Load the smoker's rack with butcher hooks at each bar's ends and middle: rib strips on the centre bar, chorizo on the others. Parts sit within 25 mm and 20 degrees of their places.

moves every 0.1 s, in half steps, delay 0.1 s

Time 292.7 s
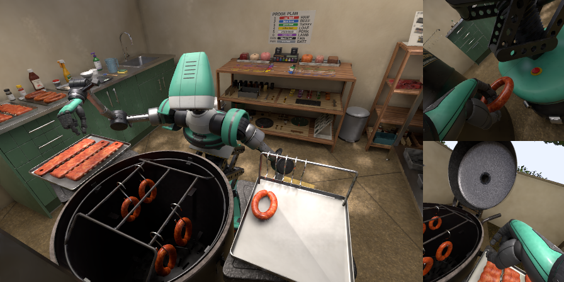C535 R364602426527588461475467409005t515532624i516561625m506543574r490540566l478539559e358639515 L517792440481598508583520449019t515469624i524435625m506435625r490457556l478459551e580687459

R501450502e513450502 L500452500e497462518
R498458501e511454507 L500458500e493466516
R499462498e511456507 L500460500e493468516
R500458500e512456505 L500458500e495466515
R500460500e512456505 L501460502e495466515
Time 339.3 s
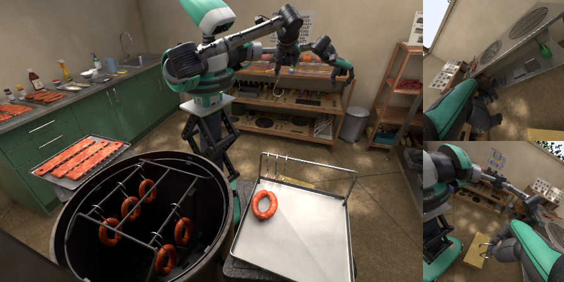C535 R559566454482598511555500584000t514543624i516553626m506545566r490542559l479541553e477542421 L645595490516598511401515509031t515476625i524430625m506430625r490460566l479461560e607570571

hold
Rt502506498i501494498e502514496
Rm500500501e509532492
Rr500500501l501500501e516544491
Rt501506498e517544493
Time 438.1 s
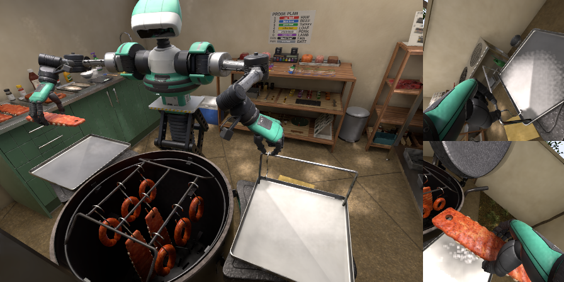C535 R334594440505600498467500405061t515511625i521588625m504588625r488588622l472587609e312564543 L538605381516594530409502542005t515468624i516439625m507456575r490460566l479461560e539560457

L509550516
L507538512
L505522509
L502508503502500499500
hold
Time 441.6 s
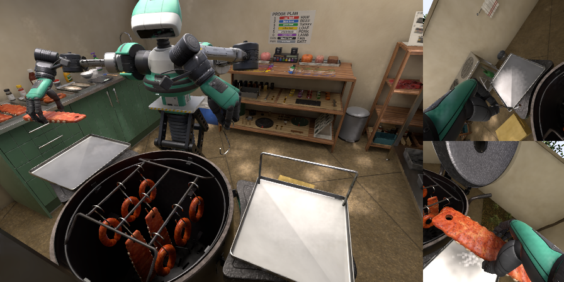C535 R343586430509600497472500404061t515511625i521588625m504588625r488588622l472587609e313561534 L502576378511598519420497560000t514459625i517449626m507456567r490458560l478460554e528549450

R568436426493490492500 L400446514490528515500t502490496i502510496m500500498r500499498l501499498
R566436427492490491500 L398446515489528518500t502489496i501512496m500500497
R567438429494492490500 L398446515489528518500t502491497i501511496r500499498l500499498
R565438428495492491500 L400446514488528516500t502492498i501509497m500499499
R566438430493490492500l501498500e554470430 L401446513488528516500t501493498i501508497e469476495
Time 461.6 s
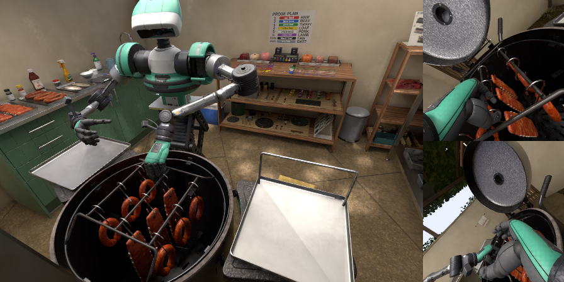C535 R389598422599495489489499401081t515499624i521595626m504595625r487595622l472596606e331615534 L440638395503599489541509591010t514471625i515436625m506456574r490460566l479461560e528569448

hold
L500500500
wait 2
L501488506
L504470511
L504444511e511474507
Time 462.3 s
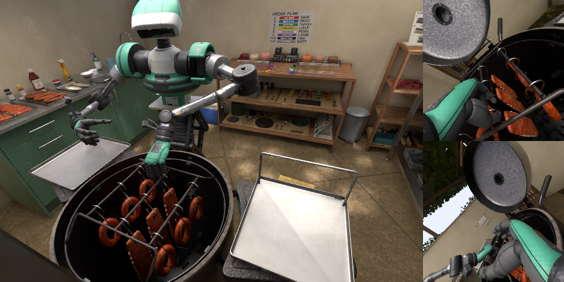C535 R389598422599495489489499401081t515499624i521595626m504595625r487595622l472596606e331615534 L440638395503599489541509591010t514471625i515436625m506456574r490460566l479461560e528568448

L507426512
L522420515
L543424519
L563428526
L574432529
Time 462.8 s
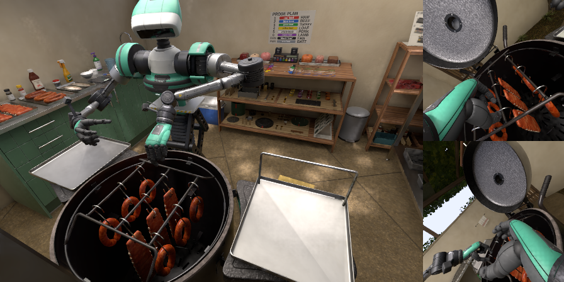C535 R389598422599495489489499401081t515499624i521595626m504595625r487595622l472596606e331615534 L445620399503599489541509591010t514471625i515436625m506456574r490460566l479461560e535563453

L580434530
L580434530
L578434531502502499500
L580434530
L580434530
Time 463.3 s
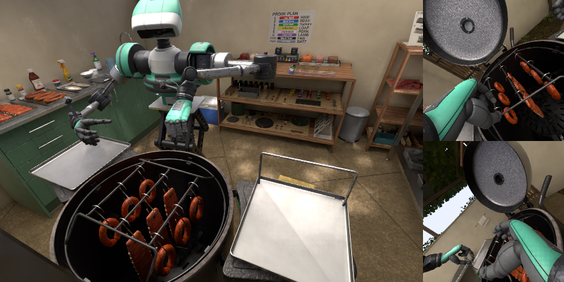C535 R389598422599495489489499401081t515499624i521595626m504595625r487595622l472596606e331615534 L465603406502599489541509591010t514471625i515436625m506456574r490460566l479461560e551563471

L579436528
L576438528
L571442526
L554454522
L536470514
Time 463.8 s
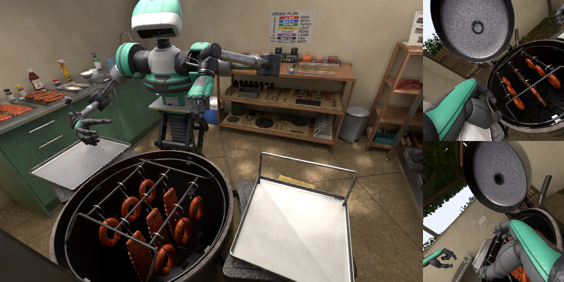C535 R390598422599495489489498401081t515499624i521595626m504595625r487595622l472596606e331615534 L484586414502599489542509590010t514471625i515436625m506456574r490460566l479461560e560568488

L517486506
hold
L502498499500500500500
hold
L500500500
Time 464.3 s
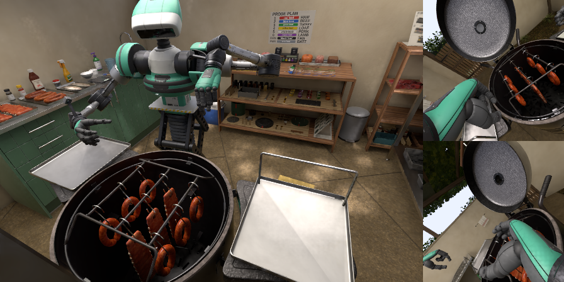C535 R389598422599495489489499401081t515499624i521595626m504595625r487595622l472596606e331615534 L489582415503599489542509591010t514471625i515436625m506456574r490460566l479461560e560569491

hold
hold
hold
hold
hold
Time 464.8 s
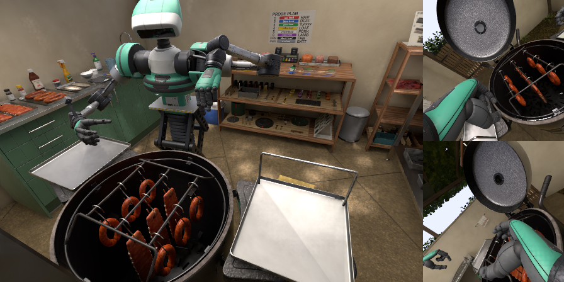C535 R389598422599495489489499401081t515499624i521595626m504595625r487595622l472596606e331615534 L489582415503599489542509591010t514471625i515436625m506456574r490460566l479461560e560569491

hold
hold
hold
hold
hold
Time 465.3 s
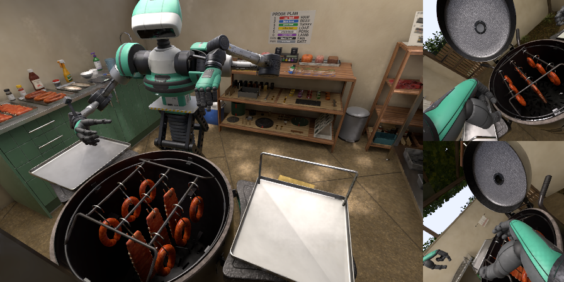C535 R389598422599495489489499401081t515499624i521595626m504595625r487595622l472596606e331615534 L489582415503599489542509591010t514471625i515436625m506456574r490460566l479461560e560569491

done
